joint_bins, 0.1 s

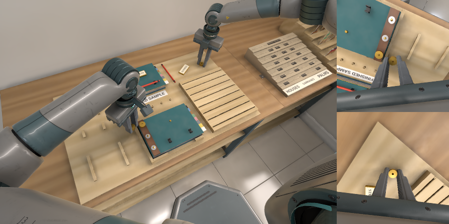R joints 83 25 -113 63 -84 64 -82, 735 -231 23, 0 0 -100, -87 -49 0, 23. L joints 67 50 -81 119 72 -90 98, 508 247 100, 1 0 -100, -49 87 0, 21. Torso joints 791. Base. Camera 190 310 695, 45 -30 -84, -47 -88 6

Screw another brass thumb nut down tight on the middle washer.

128 128 128 128 128 128 128 0 129 127 126 131 128 128 132 0 128 128 128 128
